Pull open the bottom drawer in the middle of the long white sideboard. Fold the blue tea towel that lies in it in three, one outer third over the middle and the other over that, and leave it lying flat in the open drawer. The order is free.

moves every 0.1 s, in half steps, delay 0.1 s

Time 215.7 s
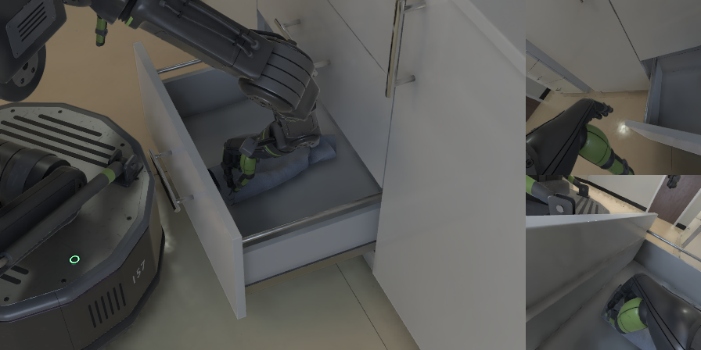C547 R481812534477595479434500575000t516540623i517554623m507545563r490543556l478542551e501704490 L426754589501600500459500409096t515512623i521394624m504394625r487393622l472396602e344737563

hold
hold
hold
R494490517502506502500
R487482533504512504500
R480484544504518504500
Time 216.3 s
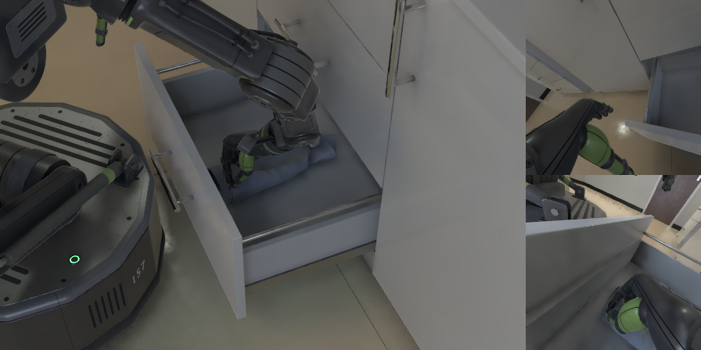C547 R479810538474595483438498579000t516540623i517554623m507545563r490543556l478542551e501704490 L426754589501600500459500409096t515512623i521394624m504394625r487393622l472396602e344737563

R477492549506520503500
R472508547509518505500
R474522541509514505500
R477532530509512505500
R484536520511510505500
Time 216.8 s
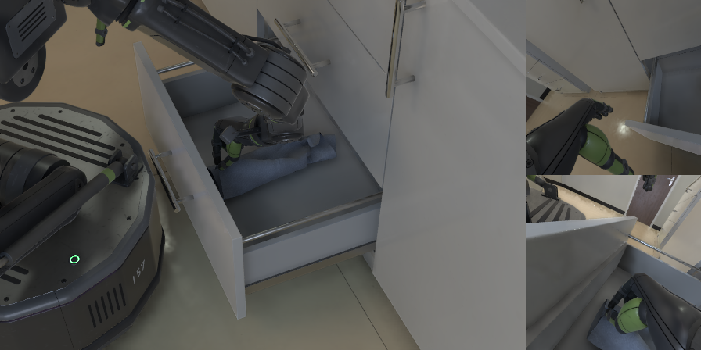C547 R472815549468595494451489586000t516540623i517554623m507545563r490543556l478542551e497711492 L426754589501600500460500409096t515512623i521394624m504394625r487393622l472396602e344737563

R489538507511508505500
R494534501509506505500
R498520498506504503500
hold
hold
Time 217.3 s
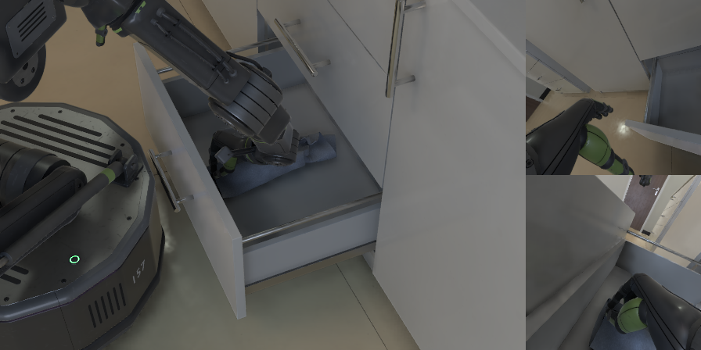C547 R471821550465594501455482587000t516540623i517554623m507545563r490543556l478542551e489719493 L426754589501600500459500409096t515512623i521394624m504394625r487393622l472396602e344737563

hold
Rt501513495
Rt501508497i502493497m500500502r500499501l501499501
Rt500494500i500505500m500497504r500498504l501498503
Rt499483502i498516502m499499509r500499506l500499505
Rt499481502i498518502m499499506r500498508l501498507
Rl500499505
Rm500500502
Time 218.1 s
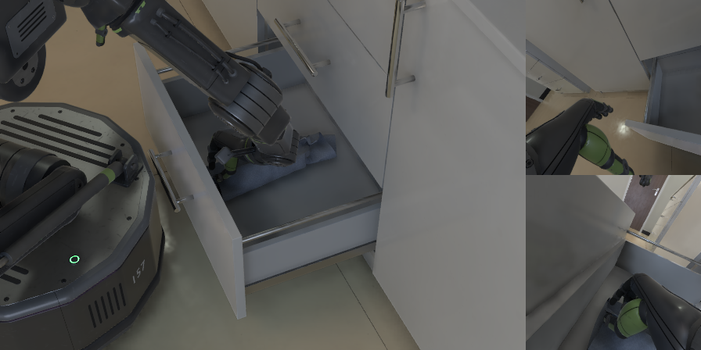C547 R471821550465594501455482587017t515525624i515570625m506543570r490541563l479539558e490718493 L426754589501600500459500409096t515512623i521394624m504394625r487393622l472396602e344737563

Rt500498500i500501500m500500502r500500502l500500501
Rm500500502
Rm500500502
Rm500500502
Rm500501502
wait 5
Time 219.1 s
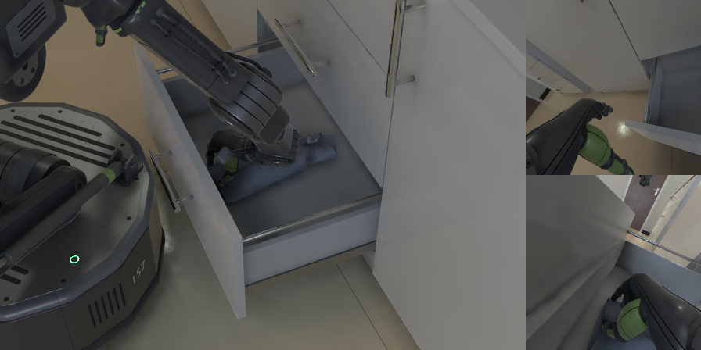C547 R471821550465594501455482587022t515521624i515573625m506544574r490540566l479539559e490718493 L426754589501600500459500409096t515512623i521394624m504394625r487393622l472396602e344737563

R500484504500502498500
R503464508500506496500
R513456505497516494500
R520460498497526494500
R527466493499532492500
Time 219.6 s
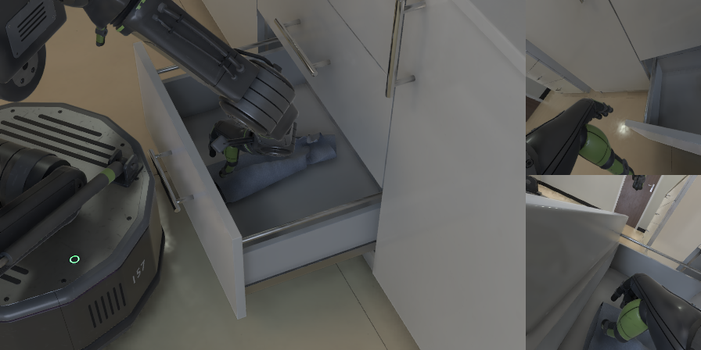C547 R474813551470595504467485593022t515521624i515573625m506544574r490540566l479539559e495711486 L426754589501600500459500409096t515512623i521394624m504394625r487393622l472396602e344737563

R533474491499534490500
R535478490497534490500
R535480488497534490500
R533480489497534490500
R533482489497534490500
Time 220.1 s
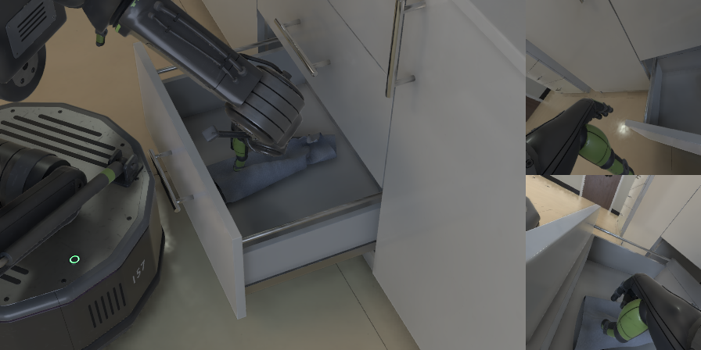C547 R484807548481598510496489599022t515521624i515573625m506544574r490540566l479539559e497705474 L426754589501600500459500409096t515512623i521394624m504394625r487393622l472396602e344737563

R535482490497536490500
R535484488497536492500
R535486488497534492500
R535488488497534492500
R535488488495536492500
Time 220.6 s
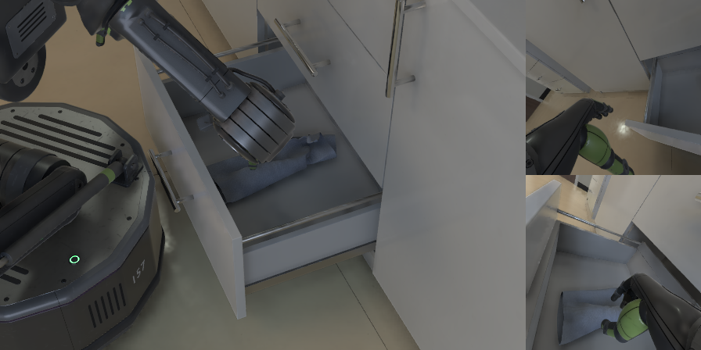C547 R493804545491599511525491597022t515521624i515573625m506544574r490540566l479539559e492705464 L426754589501600500459500409096t515512623i521394624m504394625r487393622l472396602e344737563

R535488486495536492500
R535490488495536492500
R535492488497536492500
R533492489497536494500
R533490487495534494500
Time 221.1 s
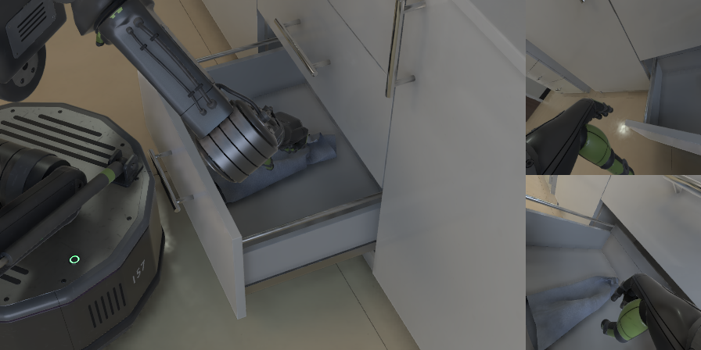C547 R504801541502600509557492581022t515521624i515573625m506544574r490540566l479539559e486707459 L426754589501600500459500409096t515512623i521394624m504394625r487393622l472396602e344737563

R533490489495532494500
R529492491497528494500
R516496494498518496500e494506501
R506498497
hold
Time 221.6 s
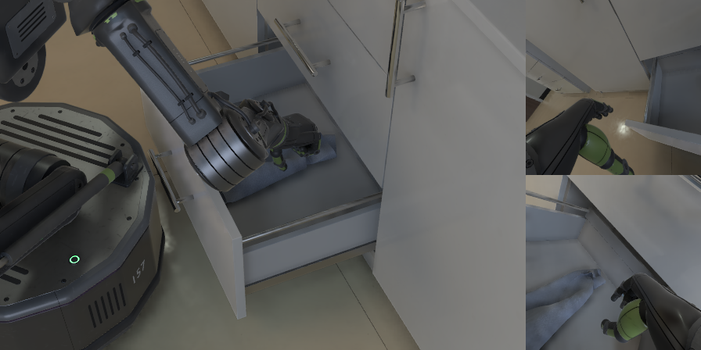C547 R509800539506600506570492571022t515521624i515573625m506544574r490540566l479539559e484709458 L426754589501600500459501409096t515512623i521394624m504394625r487393622l472396602e344737563

hold
R506504518500506498500
R512512537502512496500
R516520557502520496500
R521524566502524496500
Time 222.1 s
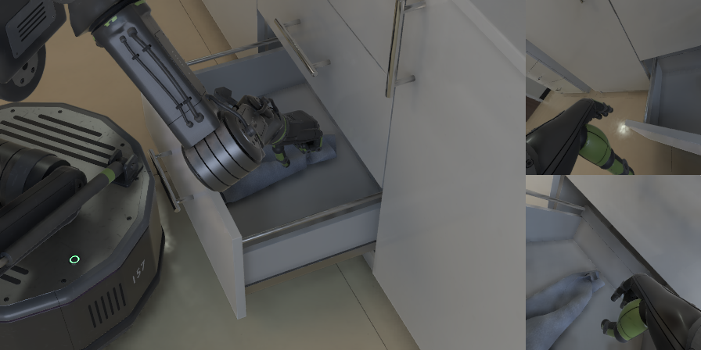C547 R512804548509599506577489563022t515521624i515573625m506544574r490540566l479539559e481716464 L426754589501600500460501409096t515512623i521394624m504394625r487393622l472396602e344737563

R521524574503526494500
R521524572503526494500
R516520559502522496500e475540571
R512514541502516496500
R506506521502508498500
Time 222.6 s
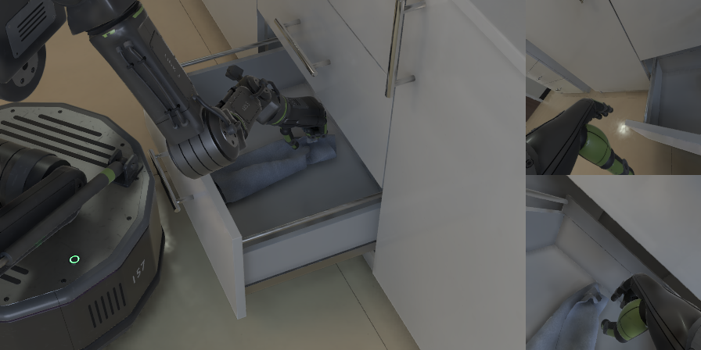C547 R517809563514599506587484547022t515521624i515573625m506544574r490540566l479539559e473729482 L426755589501600500460500409096t515512623i521394624m504394625r487393622l472396602e344737563

hold
hold
R500498500
hold
hold
R502498500
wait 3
R479504508496500504500t500497500i500502500
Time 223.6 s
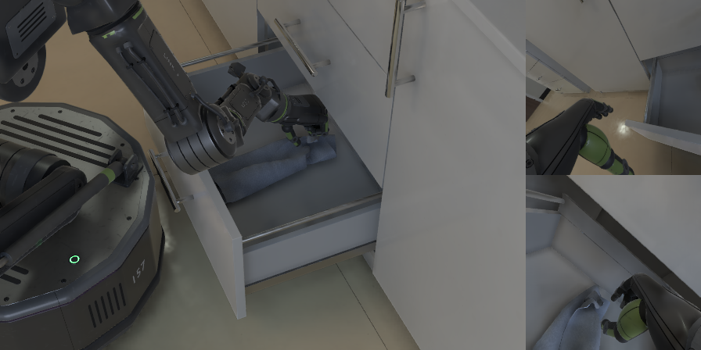C547 R517809563514599506587484546022t515521624i515573625m506544574r490540566l479539559e473729484 L426754589501600500459500409096t515512623i521394624m504394625r487393622l472396602e344737563

R457510516495500511500
R438514522493500515500
R432518523491500515500
R440520522493500513500
R452522519495498511500
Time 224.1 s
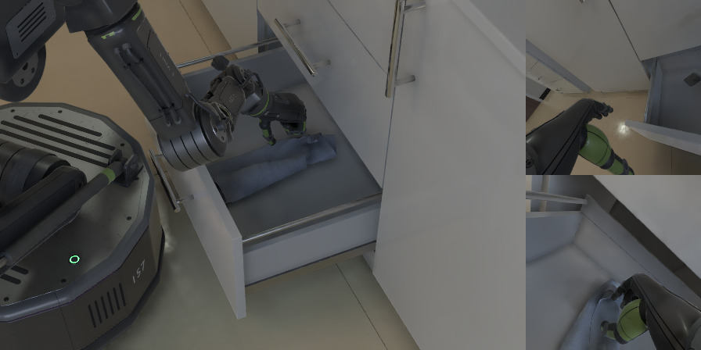C547 R502814568503600501588497547026t515518624i515575625m506544574r490540566l479539559e468733489 L426754589501600500459500409096t515512623i521394624m504394625r487393622l472396602e344737563

R471526511497498508500
R486526505
R494526503e498502516
R500526500
R502528500
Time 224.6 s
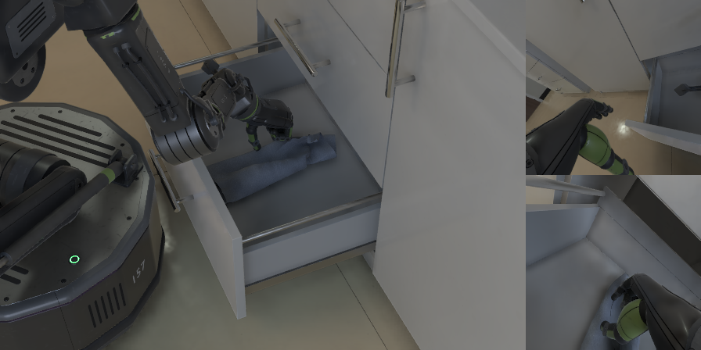C547 R498822569499600499588501547026t515518624i515575625m506544574r490540566l479539559e466734493 L426754589501600500459501409096t515512623i521394624m504394625r487393622l472396602e344737563

R500526500
R500514500
R500504500
hold
hold
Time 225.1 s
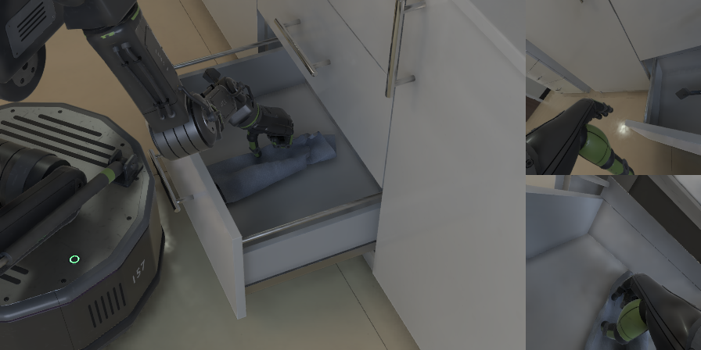C547 R498825570499600499588501547026t515518624i515575625m506544574r490540566l479539559e465734495 L426754589501600500459500409096t515512623i521394624m504394625r487393622l472396602e344737563

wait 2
R500500500
R500502500
R500502500
R500502500
Rt501500500
hold
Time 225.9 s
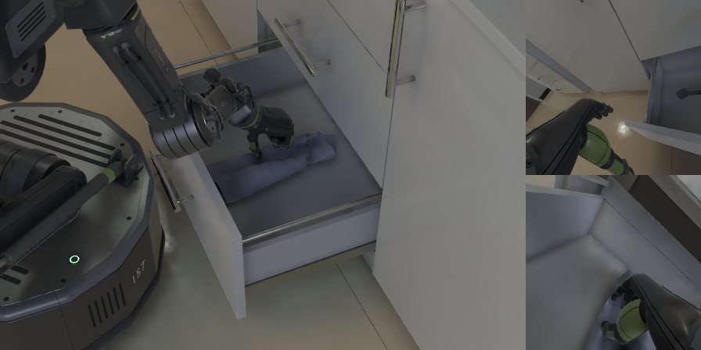C547 R498825569499600499588501547026t515519624i515575625m506544574r490540566l479539559e465735496 L426754589501600500459500409096t515512623i521394624m504394625r487393622l472396602e344737563

hold
hold
R498500498i500501500
R491502493i499501500
R485502487
R481502486t500498500
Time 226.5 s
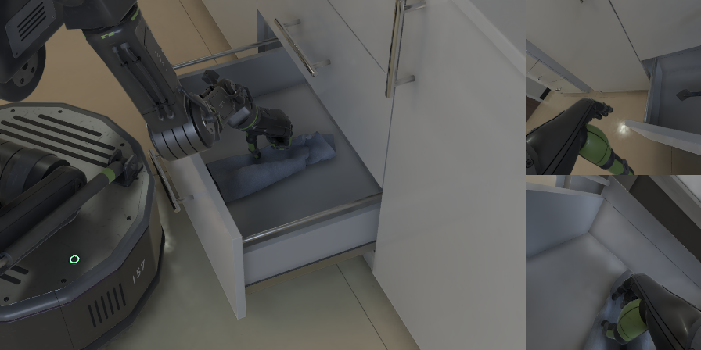C547 R496825568499600500588501547025t515520624i515576625m506544574r490540566l479539559e464735494 L426754589501600500459500409096t515512623i521394624m504394625r487393622l472396602e344737563

R482502484
R482502484
R484502485
R489502491t500498501
Rt500497501
